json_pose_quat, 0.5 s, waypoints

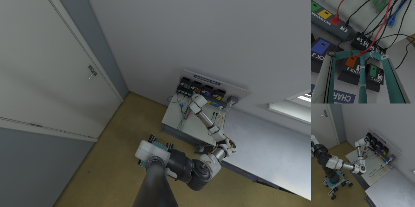R 690 -119 976, 61 12 -79, -12 99 6, 4, tips 0 -17 197, 0 3 200, -5 1 201. Base. Camera 37 18 1942, 38 18 -91, 41 -91 0
{"arm": {"position": [0.690, -0.119, 0.976], "rotation": [0.324, -0.049, 0.944, 0.046], "gripper": 0.004, "thumb": [0.000, -0.017, 0.197], "index": [0.000, 0.003, 0.200], "middle": [-0.005, 0.001, 0.201]}, "base": [0.000, 0.000, 0.000]}

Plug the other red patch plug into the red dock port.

{"arm": {"position": [0.715, -0.122, 0.975], "rotation": [0.313, -0.077, 0.944, 0.069], "gripper": 0.061, "thumb": [0.000, 0.014, 0.185], "index": [-0.041, -0.024, 0.170], "middle": [0.042, -0.024, 0.169]}}
